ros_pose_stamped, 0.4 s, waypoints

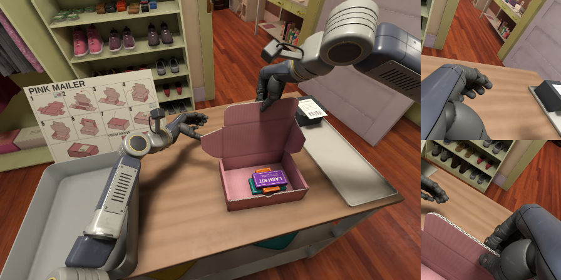R 535 -6 271, -1 18 -98, 100 9 1, 0, tips 16 39 123, 21 50 125, 3 49 125, -13 47 121, -27 49 110. L 610 138 151, -2 -91 -42, -100 2 1, 85, tips 15 3 124, 21 -97 125, 4 -97 126, -13 -97 122, -27 -94 107. Base. Camera 154 183 584, 68 -8 -73, -18 -98 -5
right_pose: {position: {x: 0.5353, y: -0.0062, z: 0.2711}, orientation: {x: -0.673, y: -0.735, z: -0.063, w: 0.062}}
right_gripper: {position: 0.0000}
right_thumb: {thumb_x: 0.0160, thumb_y: 0.0385, thumb_z: 0.1233}
right_index: {index_x: 0.0207, index_y: 0.0502, index_z: 0.1254}
right_middle: {middle_x: 0.0031, middle_y: 0.0487, middle_z: 0.1247}
right_ring: {ring_x: -0.0132, ring_y: 0.0471, ring_z: 0.1212}
right_little: {little_x: -0.0270, little_y: 0.0492, little_z: 0.1097}
left_pose: {position: {x: 0.6097, y: 0.1382, z: 0.1507}, orientation: {x: 0.590, y: -0.601, z: 0.375, w: 0.388}}
left_gripper: {position: 0.0854}
left_thumb: {thumb_x: 0.0147, thumb_y: 0.0035, thumb_z: 0.1241}
left_index: {index_x: 0.0209, index_y: -0.0969, index_z: 0.1250}
left_middle: {middle_x: 0.0036, middle_y: -0.0969, middle_z: 0.1256}
left_ring: {ring_x: -0.0126, ring_y: -0.0973, ring_z: 0.1215}
left_little: {little_x: -0.0268, little_y: -0.0941, little_z: 0.1073}
base: {forward: 0.0000, left: 0.0000, turn_left: 0.000}

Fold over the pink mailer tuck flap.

right_pose: {position: {x: 0.5349, y: -0.0057, z: 0.2669}, orientation: {x: -0.676, y: -0.732, z: -0.060, w: 0.065}}
right_gripper: {position: 0.0006}
right_thumb: {thumb_x: 0.0207, thumb_y: 0.0787, thumb_z: 0.0988}
right_index: {index_x: 0.0183, index_y: 0.0223, index_z: 0.1094}
right_middle: {middle_x: 0.0055, middle_y: 0.0363, middle_z: 0.1177}
right_ring: {ring_x: -0.0112, ring_y: 0.0401, ring_z: 0.1182}
right_little: {little_x: -0.0270, little_y: 0.0501, little_z: 0.1097}
left_pose: {position: {x: 0.6062, y: 0.1399, z: 0.1510}, orientation: {x: 0.590, y: -0.601, z: 0.374, w: 0.387}}
left_gripper: {position: 0.0834}
left_thumb: {thumb_x: 0.0147, thumb_y: 0.0004, thumb_z: 0.1242}
left_index: {index_x: 0.0209, index_y: -0.0940, index_z: 0.1250}
left_middle: {middle_x: 0.0036, middle_y: -0.0949, middle_z: 0.1251}
left_ring: {ring_x: -0.0126, ring_y: -0.0948, ring_z: 0.1215}
left_little: {little_x: -0.0277, little_y: -0.0929, little_z: 0.1073}
